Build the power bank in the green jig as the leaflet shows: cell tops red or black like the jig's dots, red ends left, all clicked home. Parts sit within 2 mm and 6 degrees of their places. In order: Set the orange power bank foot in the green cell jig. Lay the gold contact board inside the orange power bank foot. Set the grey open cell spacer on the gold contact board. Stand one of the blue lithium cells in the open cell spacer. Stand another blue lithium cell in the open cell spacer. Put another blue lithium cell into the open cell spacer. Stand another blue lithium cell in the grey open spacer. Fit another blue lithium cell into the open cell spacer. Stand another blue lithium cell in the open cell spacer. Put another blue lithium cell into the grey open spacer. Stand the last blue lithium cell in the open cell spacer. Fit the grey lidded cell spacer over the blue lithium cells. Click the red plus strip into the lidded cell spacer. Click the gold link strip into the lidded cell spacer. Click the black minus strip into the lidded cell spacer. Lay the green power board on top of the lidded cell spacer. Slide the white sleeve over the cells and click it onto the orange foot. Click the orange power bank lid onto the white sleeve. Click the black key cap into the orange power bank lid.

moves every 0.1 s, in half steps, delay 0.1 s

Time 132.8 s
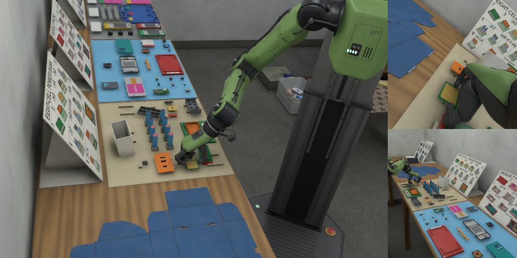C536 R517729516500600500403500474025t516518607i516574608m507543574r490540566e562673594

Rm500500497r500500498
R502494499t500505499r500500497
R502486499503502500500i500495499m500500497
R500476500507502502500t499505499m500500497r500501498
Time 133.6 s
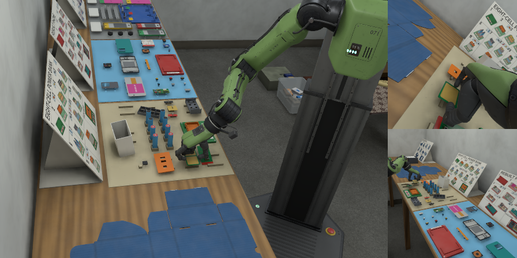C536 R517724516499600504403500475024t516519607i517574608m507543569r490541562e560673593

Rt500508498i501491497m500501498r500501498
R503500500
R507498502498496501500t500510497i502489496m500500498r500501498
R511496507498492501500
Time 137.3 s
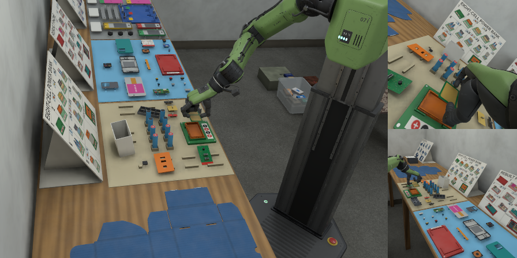C536 R518711562491600501404492473024t517519607i517573608m507544569r490541561e573653637

hold
hold
hold
R503512498499500498500
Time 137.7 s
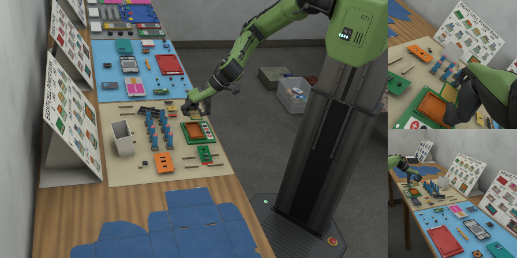C536 R518710562491600501404492474024t517519607i517573608m507544569r490541561e573652637

R506528495499500496500
R507542492498500494500
R507548489498498494500
R507544492501498494500
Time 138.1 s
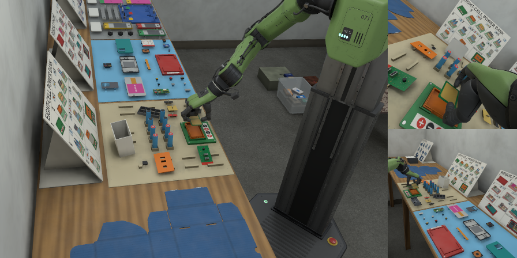C536 R519717561495600500404495473024t517519607i517573608m507544569r490541561e577656634

R506532495499500496500
R503516498499500498500
hold
hold
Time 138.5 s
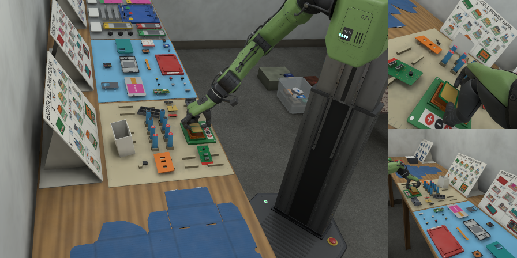C536 R520723560498600500404498473024t517519607i517573608m507544569r490541561e580660631

R500506500502500499500
R500514500504498499500
R500514500
R500512500502500499500
hold
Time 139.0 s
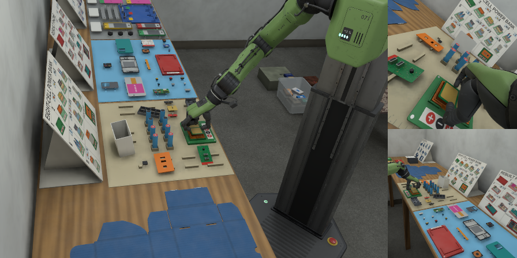C536 R520725560498600502404499472024t517519607i517573608m507544569r490541561e581661629

hold
hold
Rt500502500i500497499
Rt499500500i500499500
Rt500498500i500502500
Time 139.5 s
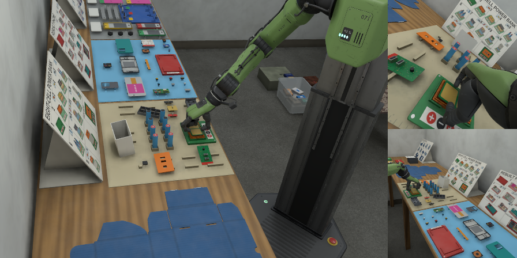C536 R520726560499600502404499472024t516519607i517573608m507544569r490541561e581662629

Rt498497500i500503500
Rt500496500i500505500
Rt500498500i499503500m500500503r500500503
Rm500500504r500499504
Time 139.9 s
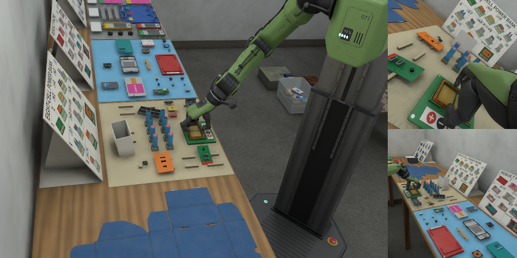C536 R520726560499600502404499472028t515517607i517576608m507544569r490541561e581662629

Ri499500499m500500504r500499504
R500494500m500500503r500500503
R500482500t500501500
R495476504498506501500t500499501i500502501
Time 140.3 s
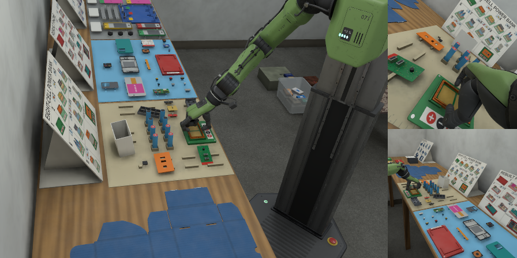C536 R520725560499600502404499472030t516516607i516577608m507544573r490540565e581662629

R486478508500516500500
R475480514500526500500
R469480516499532498500
R468480517500534500500
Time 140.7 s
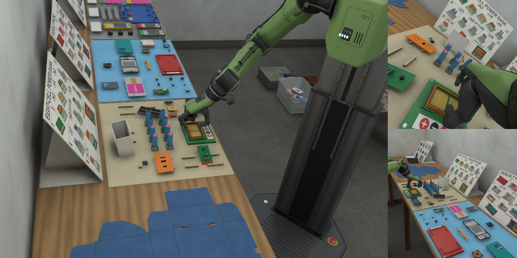C536 R518721561498600502402499480031t516515608i516579608m507544574r490540566e578660630

R466482519500536500500
R466484519498536501500
R468484517498536501500
R469486519500536500500
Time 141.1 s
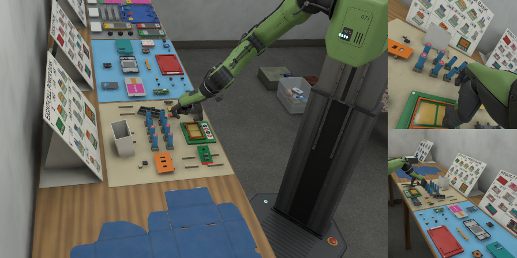C536 R511717565499600501400499507032t516515608i516579609m507544574r490540566e573659627

R468486517500536503500
R469486519500536503500
R469486519500536503500
R471486518500536503500
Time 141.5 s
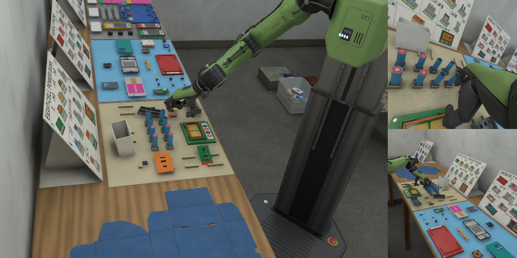C536 R503714569498600501407498537032t516515608i516579609m507544574r490540566e568660623

R472486516501534502500
R471488518501536502500
R471488518500536503500
R472488516500536503500
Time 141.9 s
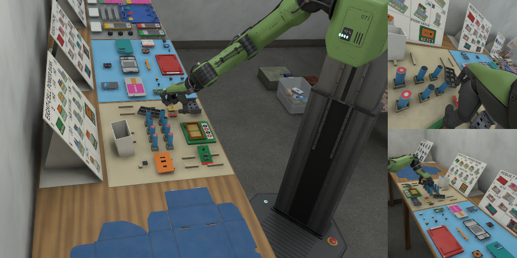C536 R498712572497600501419497558032t516515608i516579609m507544574r490541566e563660617

R471488518500536503500
R472490519500534503500
R473490518501534504500
R473488518500536503500
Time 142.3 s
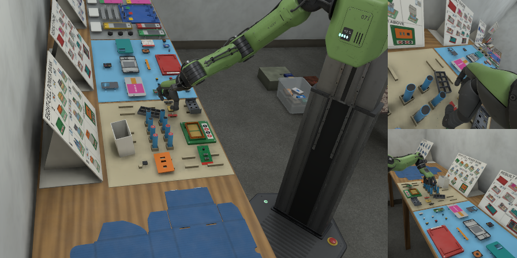C536 R491709577495600502440495580032t516515608i516579609m507544574r490541566e558659610

R472488516500536503500
R472490516499536506500
R473490518499536506500
R473490518499534506500
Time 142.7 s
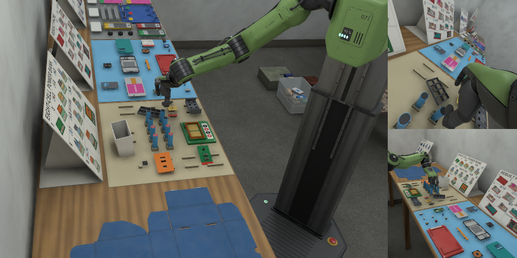C536 R484707580493600503464494593032t516515608i516579609m507544574r490541566e553657604

R472490516499534506500
R472492519499536506500
R472492519498536507500
R472494516496532508500
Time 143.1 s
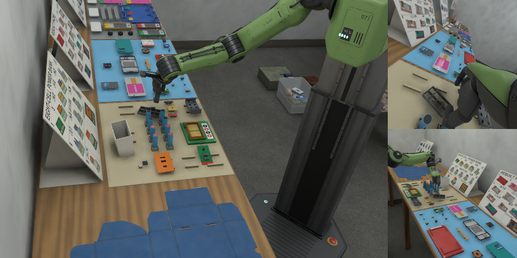C536 R478705584490599505491494599032t516515608i516579609m507544574r490541566e547654597

R477496516497530510500
R481498515496524508500
R483502511498518507500
R489504506498512504500
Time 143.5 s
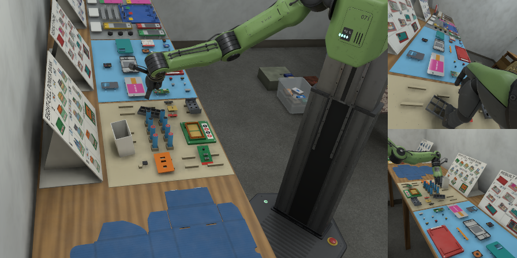C536 R472705587485599505514497599032t516515608i516579609m507544574r490541566e542650591

R497502502500504503500
hold
hold
hold
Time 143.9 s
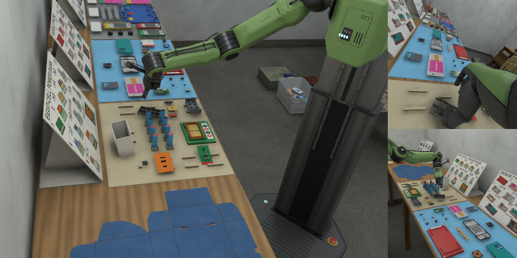C536 R471705588483598505519498598032t516515608i516579609m507544574r490541566e541649590

R500504500
R500518500e500516500
R502534499e499534498
R500546500e500542497
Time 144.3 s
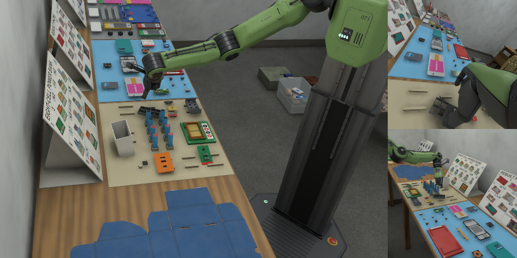C536 R471707588483598505519498598032t516515608i516579609m507544574r490541566e541650590

R499550498e500542497
R499548498e500544497
R500536500e498542501
R500520500e498530501
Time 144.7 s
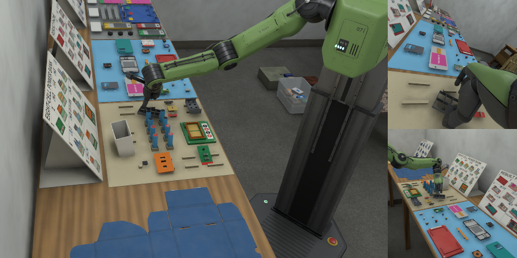C536 R471718588483598505519498598032t516515608i516579609m507544574r490541566e542660590

hold
hold
hold
hold
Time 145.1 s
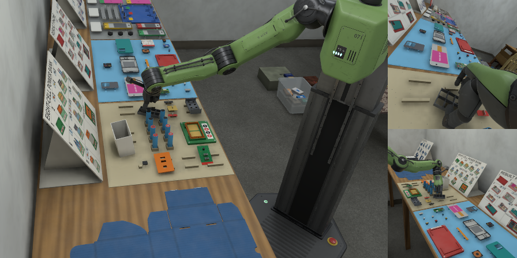C536 R471720588483598505519498598032t516515608i516579609m507544574r490541566e541664590

hold
R502514499498500504500
R502526499498500507500
R503526500498500501500
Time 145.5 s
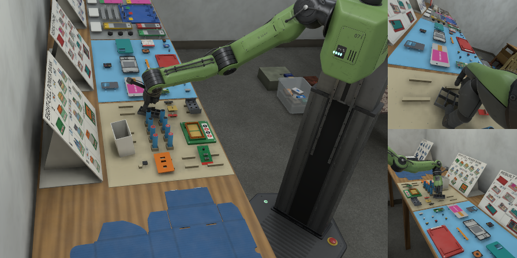C536 R471722588481598505519499598032t516515608i516579609m507544574r490541566e542664590

R500520500498500494500
R499514498
R500510500498502497500
R500506500
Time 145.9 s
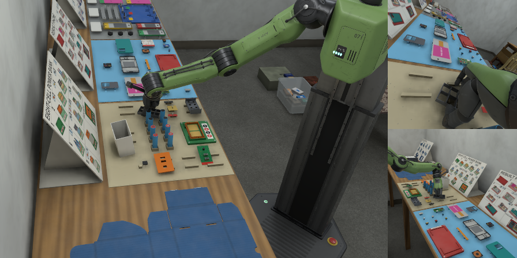C536 R471726588483599503519500598032t516515608i516579609m507544574r490541566e542664589

hold
hold
Rt500503498i500496499
Rt500505498i500495499
hold
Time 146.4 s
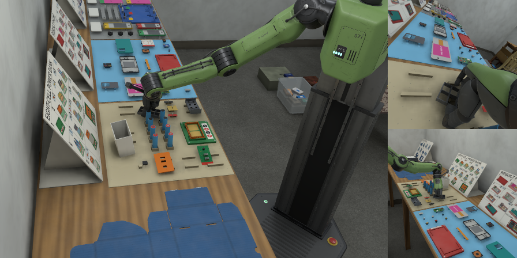C536 R471727588484599503520500598031t516515608i516578608m507544574r490541566e541664588

Rt501505500i501495500
Rt501504500i501495500
Rt500501500i500498499
Rt500504499i501495498m500500498r500500498
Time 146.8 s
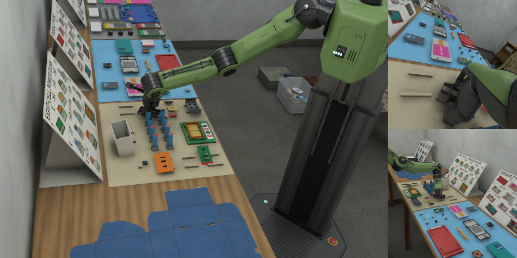C536 R471727588484599503520500598025t517519607i517574608m507544574r490541566e541664588

Rt500507498i501493497m500500497r500500497
R503498500t500508498i501492497
R503492500502498503500t500509498i501491497m500500497r500500497
R502486499502498506500m500500497r500500497
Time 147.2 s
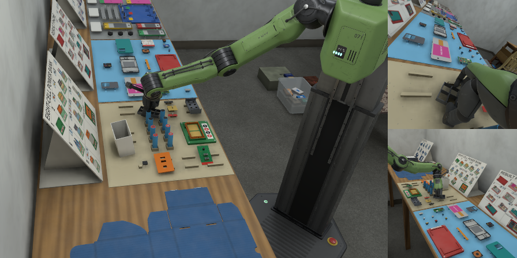C536 R471727588484599503520500598025t516519607i517574608m507544572r490541564e541664588

R502478499503500510500m500500497
R502472499504500515500m500500497r500500497
R503480500
Rm500500497r500501497
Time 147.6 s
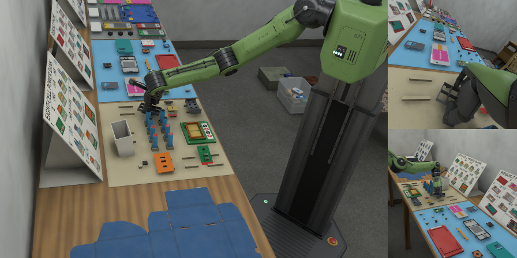C536 R471722588476597505519500598025t516519607i516574608m507544568r490541560e544666593

R500500500
Rm500500497r500501498
R500498500
R500488500m500501498r499501499
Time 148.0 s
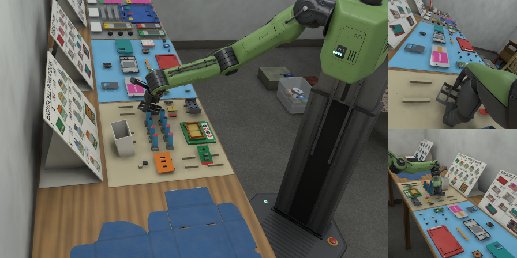C536 R471721588476597505519499598025t516519607i516574608m507544565r490542557e544666593

R500474497503500500500
R501458494504494502500
R502448493505488504500
R507450489505478509500
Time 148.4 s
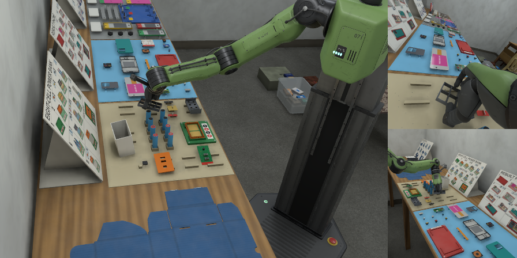C536 R471716588475597506517498599026t516519607i516574608m507545563r489542556e543665595

R512456486504470512500
R514460482504466512500
R517460477505466509500
R518462471505464506500
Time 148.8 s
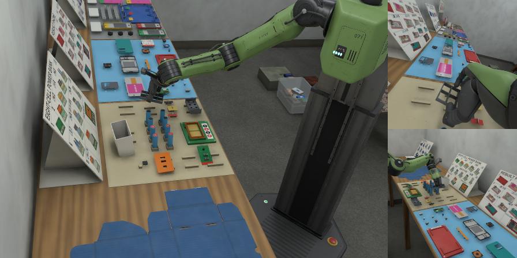C536 R473706585466594504497495600026t516519607i516574608m507545563r489543556e546666604

R521466466504464502500
R523470462504464499500
R527474459503464498500
R527478456504466495500
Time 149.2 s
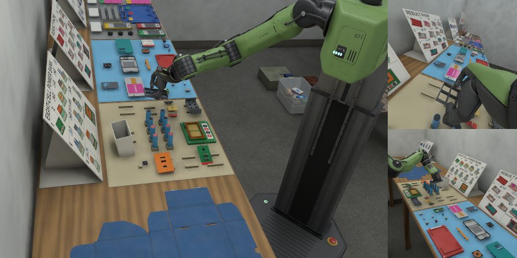C536 R477698577464593497470491595026t516519607i516574608m507545563r489543556e549666611

R526480455505466494500
R526484452505464491500
R529488450505464491500
R529492450504466489500
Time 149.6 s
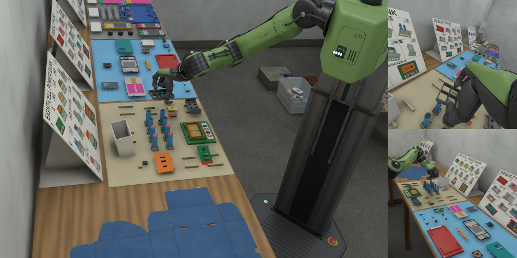C536 R483693567470595492445490583026t516519607i516574608m507545563r489543556e550667612

R529494450504466489500
R529496452504466492500
R527498456504464495500
R525500460502464499500
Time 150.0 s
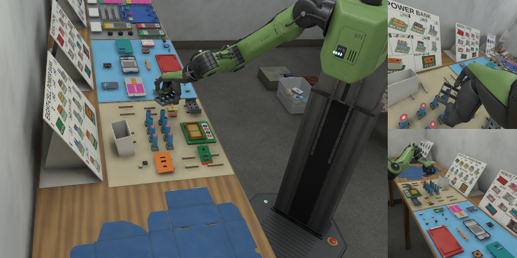C536 R490692557479597489425492566026t516519607i516574608m507545563r489543556e552670608

R525502460501464502500
R527504459501464502500
R524504459501464502500
R525506458502464503500
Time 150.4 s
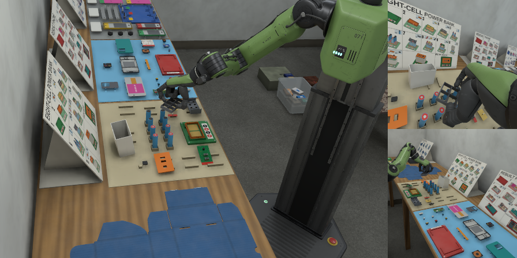C536 R496692548483597486410490543026t516519607i516574608m507545563r489543556e556673608

R527508459502464503500
R527506459502466503500
R525508460502468503500
R521508466502472503500
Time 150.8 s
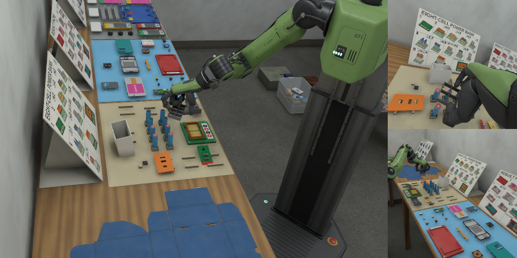C536 R501693539485597483402488517026t516519607i516574608m507545563r489543556e560676607

R516506472500480503500
R509504485500488503500
R504502495500496500500
hold
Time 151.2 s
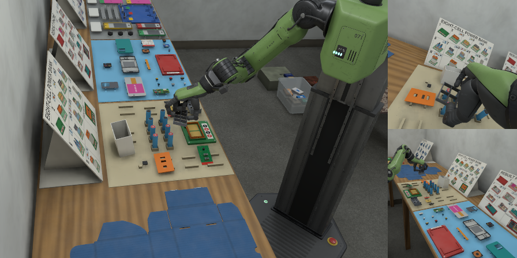C536 R504695533485597482401485500026t516519607i516574608m507545563r489543556e563679606

hold
hold
B500500504
B500500512
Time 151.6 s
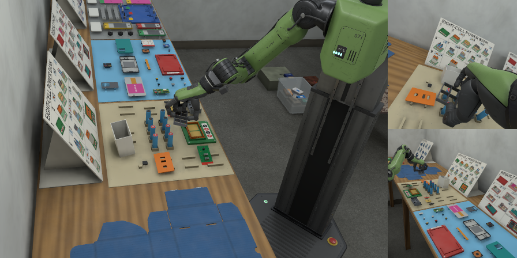C536 R505695533486597482401486500026t516519607i516574608m507545563r489543556e563679606

B500500523
R500500497 B500500532
B500500539
B500500546
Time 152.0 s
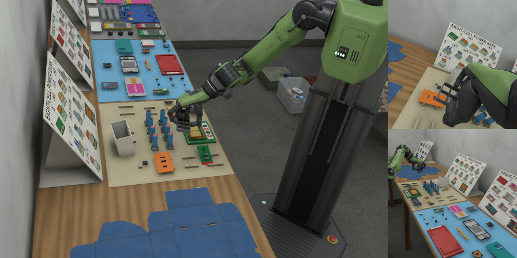C536 R508695522487597481401486493026t516519607i516574608m507545563r489543556e561679601

B500500554
B500500560
R502500499 B500500566
B500500571
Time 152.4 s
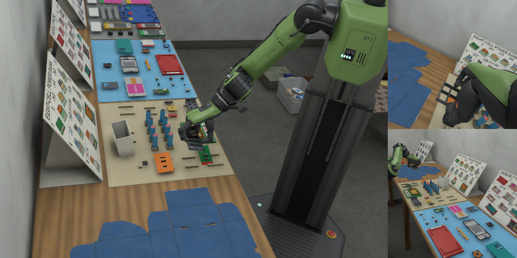C536 R518695499491597479404486476026t516519607i516574608m507545563r489543556e558679586

R502498499t499509497i501492498r500501499 B500500575
R502498499 B500500577
B500500579
B500500581
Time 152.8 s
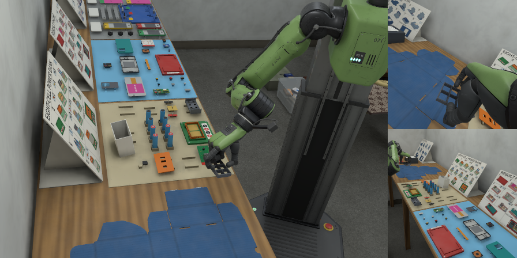C536 R536695474495597478411486458025t516519607i516574608m507545563r489543555e557679565

B500500581
B500500580
B500500578
B500500575
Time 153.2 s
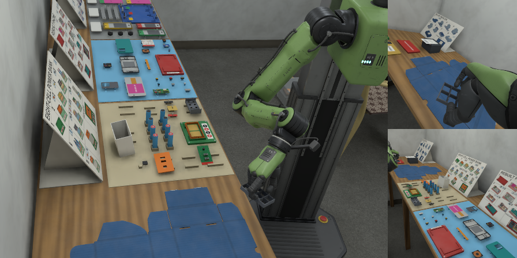C536 R563695449501597477424486437025t515520607i516575609m507545563r489543555e562679542

B500500571
B500500567
B500500560
B500500554
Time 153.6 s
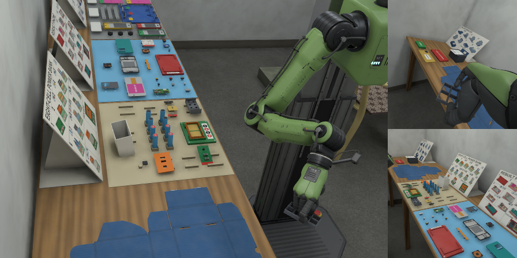C536 R595695431506597478441486420025t515520607i516575609m507545563r489543555e570679523

B500500546
B500500539
R498500501 B500500531
B500500523
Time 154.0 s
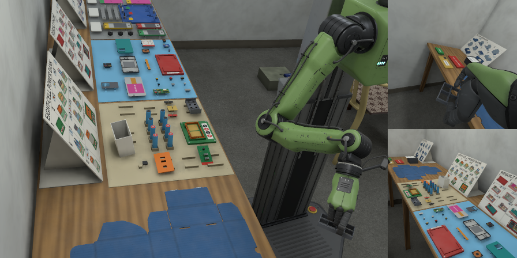C536 R615695425509597479452486413025t515520607i516575609m507545563r489543555e578679512

B500500513
R498500501
B497500494
B491500483
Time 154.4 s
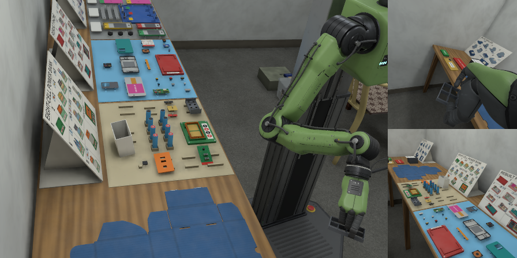C536 R619695424510597479455486412025t515520607i516575609m507545563r489543555e581679509

B484500471
B478501461
R496498505t501508498 B473501451
B469502444
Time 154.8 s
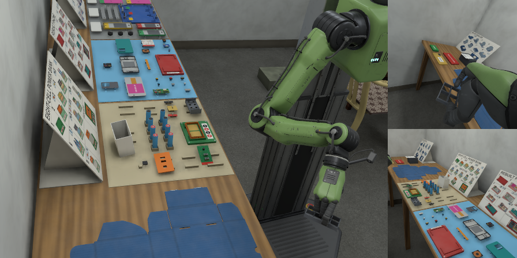C536 R606695432508597479449486415025t515520607i516575609m507545563r489543555e573679520

B465502437
B462502432
R500498503 B459503427
B457503423
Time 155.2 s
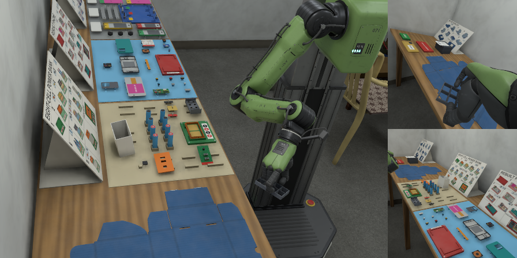C536 R571695462503597477432486428025t516520607i516575609m507545563r489543555e560679550

B456503422
R501498502500500500500 B457503423
R500498500 B458503424
B460503428
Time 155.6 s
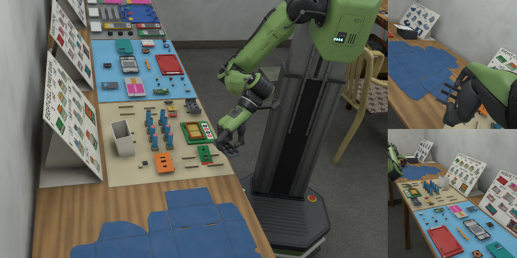C536 R541695502498597477416486447025t516520607i516575609m507545563r489543555e551679590

B462503434
R502500499 B466502440
B470502448
B475502456
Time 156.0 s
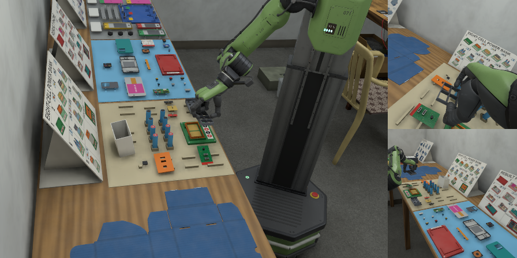C536 R524695541493597478408485465025t516520607i516575609m507545563r489543555e552679626

B480501466
R500500497 B486501476
B492501486
R501500494
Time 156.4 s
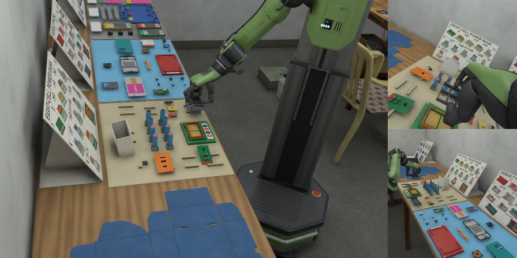C536 R519695561491597479405486474025t516520607i516575609m507545563r489543555e555679645

hold
hold
hold
hold
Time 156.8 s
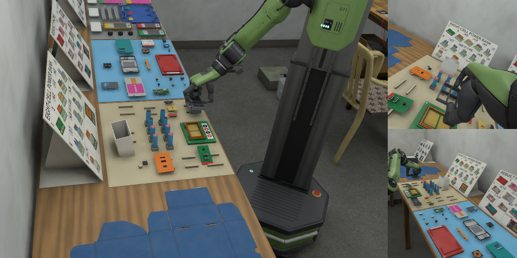C536 R519695560491597479405486474025t516520607i516575609m507545563r489543555e556679646

R502518499500500497500 B500500500
R502538499502500493500
R503558498504500492500
R503570498504502489500
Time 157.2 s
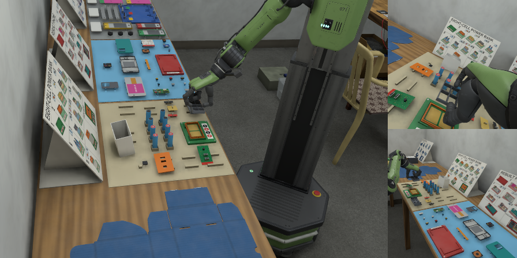C536 R519700560494598480404489474025t516520607i516575609m507545563r489543555e557680646

R503574498504502489500
R503572498504502489500
R503558498504500492500
R503542498502500493500
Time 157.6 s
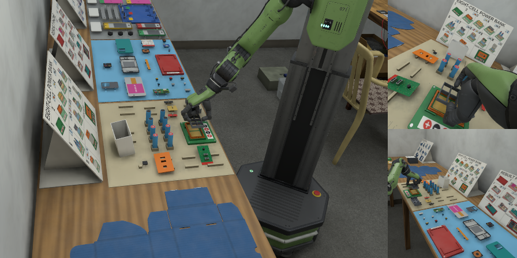C536 R520716560502599483403498475025t516520607i516575609m507545563r489543555e563683645

R502522499
hold
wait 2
R500502500
R501506502498498501500
